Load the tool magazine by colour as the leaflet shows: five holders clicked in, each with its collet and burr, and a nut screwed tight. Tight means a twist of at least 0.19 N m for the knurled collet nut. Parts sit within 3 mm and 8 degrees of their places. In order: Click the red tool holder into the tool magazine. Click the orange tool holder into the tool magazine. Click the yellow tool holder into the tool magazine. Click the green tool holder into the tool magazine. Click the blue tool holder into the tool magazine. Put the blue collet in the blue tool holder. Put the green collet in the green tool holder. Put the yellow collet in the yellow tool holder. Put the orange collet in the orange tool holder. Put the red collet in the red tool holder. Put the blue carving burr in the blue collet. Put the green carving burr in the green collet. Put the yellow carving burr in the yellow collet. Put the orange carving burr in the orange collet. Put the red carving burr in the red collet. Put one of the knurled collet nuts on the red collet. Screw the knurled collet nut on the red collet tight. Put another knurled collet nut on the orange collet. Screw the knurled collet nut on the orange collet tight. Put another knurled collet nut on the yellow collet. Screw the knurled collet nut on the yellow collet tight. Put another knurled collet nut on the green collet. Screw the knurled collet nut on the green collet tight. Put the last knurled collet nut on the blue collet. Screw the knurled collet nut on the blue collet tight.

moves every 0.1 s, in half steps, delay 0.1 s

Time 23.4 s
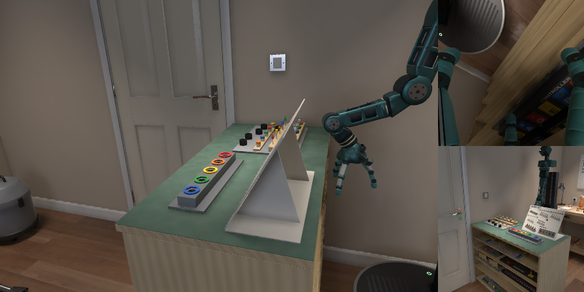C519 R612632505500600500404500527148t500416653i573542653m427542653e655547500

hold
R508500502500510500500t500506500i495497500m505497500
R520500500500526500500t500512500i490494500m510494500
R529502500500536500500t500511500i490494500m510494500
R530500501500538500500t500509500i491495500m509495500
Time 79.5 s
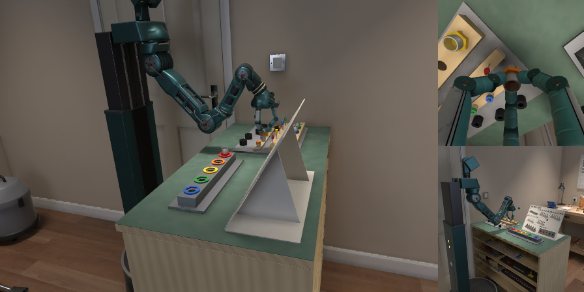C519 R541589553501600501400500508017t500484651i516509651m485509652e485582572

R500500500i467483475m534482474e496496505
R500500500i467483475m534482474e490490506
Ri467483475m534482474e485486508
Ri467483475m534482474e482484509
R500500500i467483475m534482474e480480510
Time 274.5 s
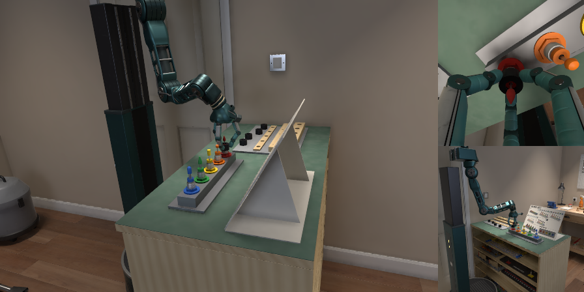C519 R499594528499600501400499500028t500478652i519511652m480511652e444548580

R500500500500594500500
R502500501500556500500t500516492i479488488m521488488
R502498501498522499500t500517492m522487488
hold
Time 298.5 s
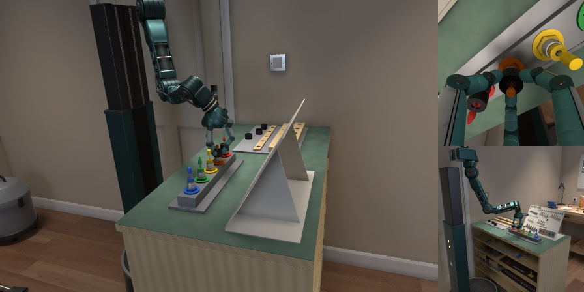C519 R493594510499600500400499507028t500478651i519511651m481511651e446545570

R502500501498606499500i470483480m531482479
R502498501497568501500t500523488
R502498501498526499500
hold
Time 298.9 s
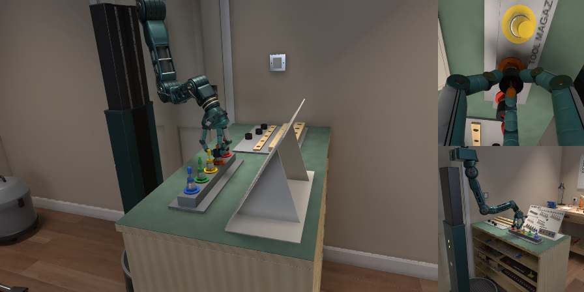C519 R493594510500600500429500570028t500478651i519511651m481511651e445547577

hold
Rt500517492i477487487m524486486
R502496501t500506497i491495496m509495496
Rt500499500i501500500m499500500
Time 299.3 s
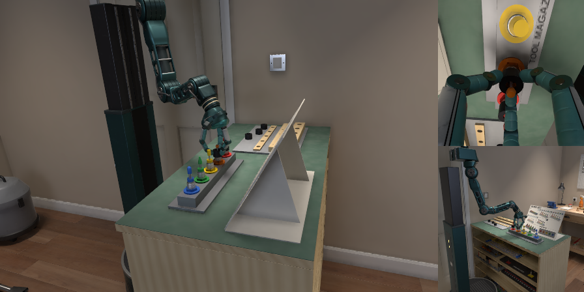C519 R493593510500600500430500571028t500478651i520511651m481511652e445547577

R502496501500492500500t500499500
R500498500501454503500t500499500i501500500m499501500
R499500502501412503500t500498500i501500500m499501500
R500500500500390500500i501500499
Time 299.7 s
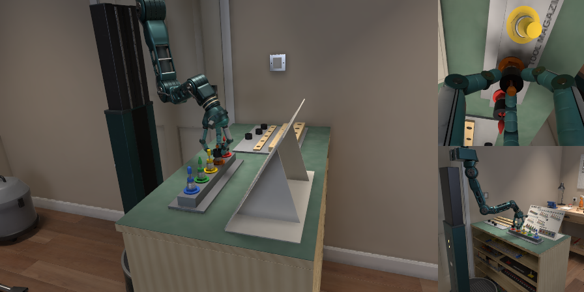C519 R493593510499600500416499554033t500476651i522513652m478512652e445547576

R498500499501386498500m499501500
R499500497501386498500
R501500498500386500500m498501500
R500500500502386501500t500498501i501501501m498501500
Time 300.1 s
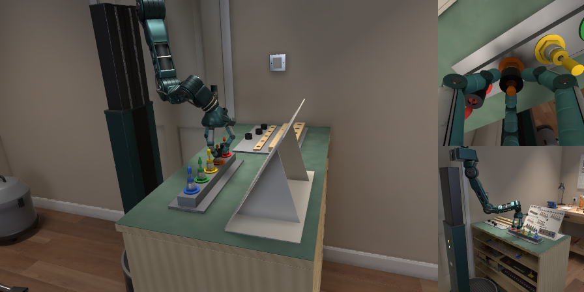C519 R493593510500600499403500474035t500474651i523513651m477513652e447544567

R500500500502394501500i502501501m498501500
R500498500503432499500t500497501
R500500500502474501500
hold
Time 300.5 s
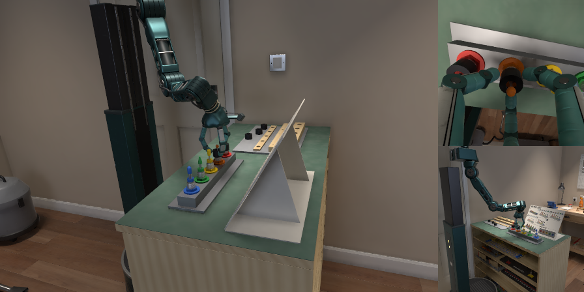C519 R493593510500600500436500423040t500472652i524514652m475514652e452538556

hold
Rt500503500i499499500m502499500
R500502500t500505500i497498500m504498500
Rt500505500
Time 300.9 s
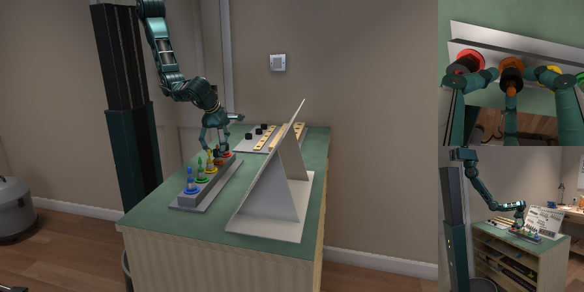C519 R493593510500600500436500423038t500473652i524514652m476514652e452538556

Rt500505500i497498500m504498500
Rt500501500i497498500m499500500
R500502500500508500500t500505498i495497498m506497498
R500502500500546500500t500515493i482490491m519489490
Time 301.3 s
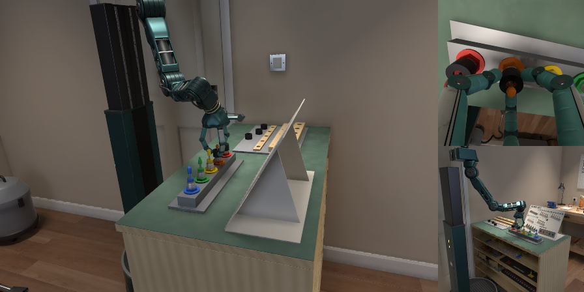C519 R493593510500600500436500423033t500476653i521512652m478513653e452538556

R498502499500588500500t500518492i479488489m523487488
R497500501498610499500t500516493i481489490m521488489
R499500502498614499500t500518491i479488488m522487487
R499500502500614500500t500519491i478487487m524486486
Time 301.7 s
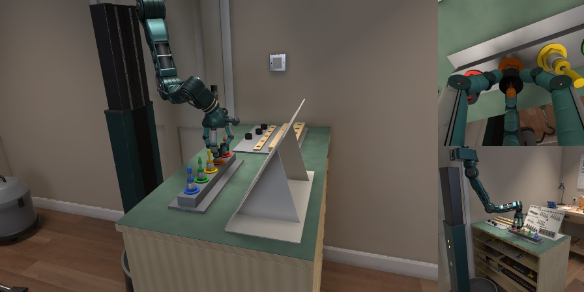C519 R493594510500600500403500476029t500478652i520511651m480512652e448542564

R499500502500614500500t500521489i476486485m526485484
R499500502497614501500
R501500503497606501500t500520490m525485485
R502498501498568499500
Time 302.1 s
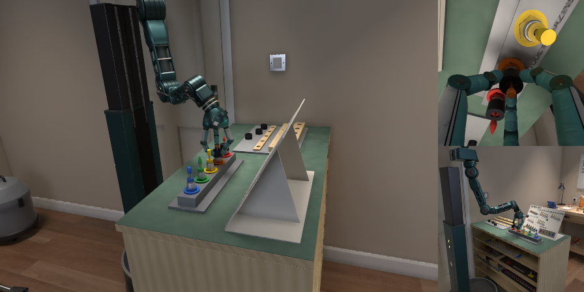C519 R493594510500600501417499556028t500478651i519511651m480511652e445547575

R502498501498526499500
hold
Rt500518491i478487487m523486486
Rt500515494i482490491m519489490
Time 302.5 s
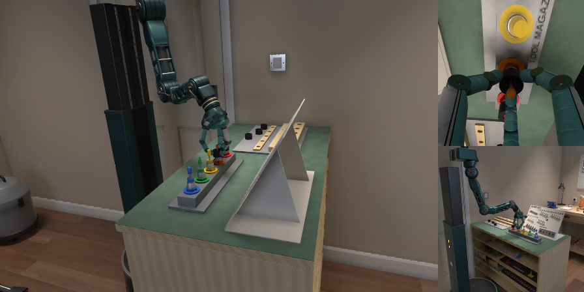C519 R493594510500600500430500571028t500478651i519511651m480511652e445547577

Rt500505498i494496497m507496497
Rt500499500i501500500m499500500
R500496500t500499500
R499496502500492500500t500499500i501500500m499501500
R499498502502454501500t500498500i501501500m498501500
R499500502501412503500t500497499i502501499
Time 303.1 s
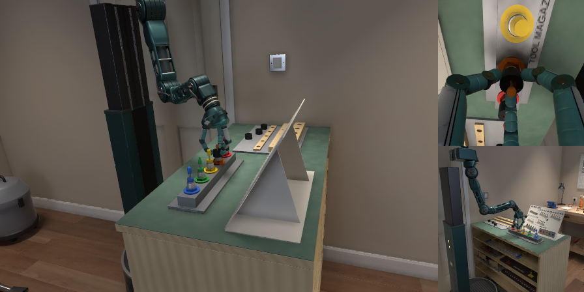C519 R493593510500600500428500570033t500476652i522513652m478513652e445547577

R500500500500390500500m498501500
R501500498501386498500t500498500i501501500
R499500497501386498500t500498501i501501501m498501500
R499500497500386500500
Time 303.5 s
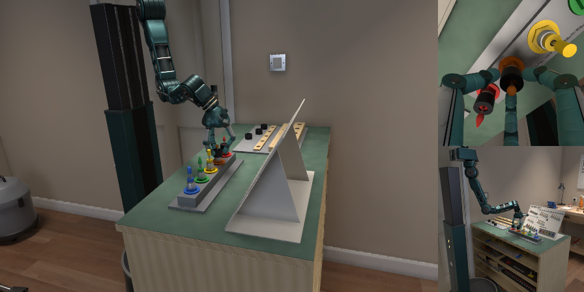C519 R493593511499600500400499505038t500473651i524514651m476514652e446545570

R500500500502386501500
R502500501502394501500t500499500i501500500
R502498501502432501500
hold
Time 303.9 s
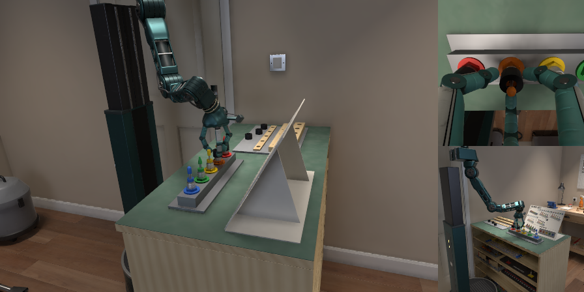C519 R493593511500600499428500431041t500471652i525514652m475514652e451539558

R498500499500496500500
hold
hold
R500502500t500502500i498499500m502499500
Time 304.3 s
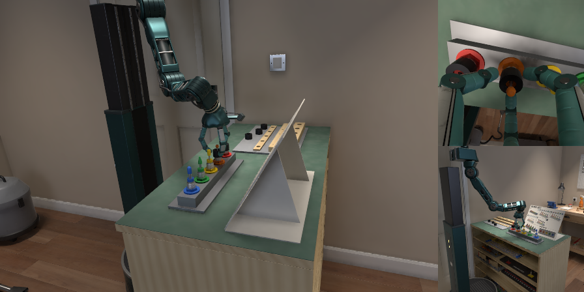C519 R493593510500600499437500423041t500471652i525514652m475514652e452538556

Rt500504500i497498500m504498500
R500502500t500504500
Rt500504500i496498500m504498500
Rt500504500m504498500
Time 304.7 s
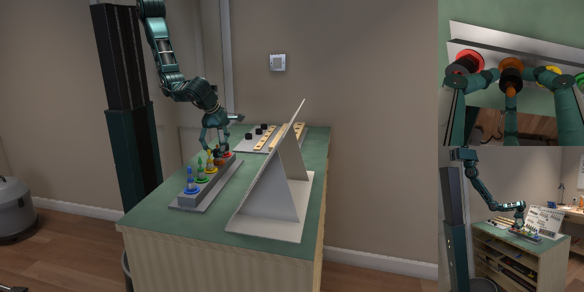C519 R493593510500600500436500423035t500474652i523513652m478513652e452538556

R500502500500508500500t500499500i499499500m501500500
R500502500500546500500t500508496i489494495m511494495
R500502500500588500500t500517492i479488488m522487488
R499500502500610500500t500524488i473484482m529483481
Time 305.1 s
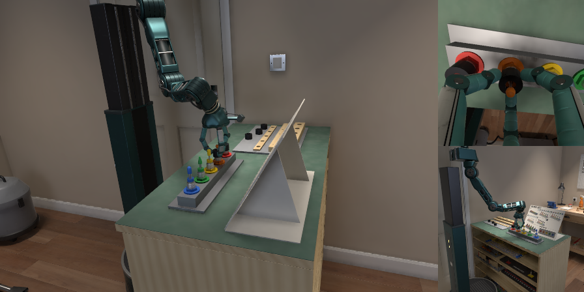C519 R493594510500600500427499432031t500476652i520512652m479512652e451539558

R499500502500614500500t500525487i471483480m531482478
R501500503498614499500
R501498503498614499500i472484481m530483479
R501498503498614499500
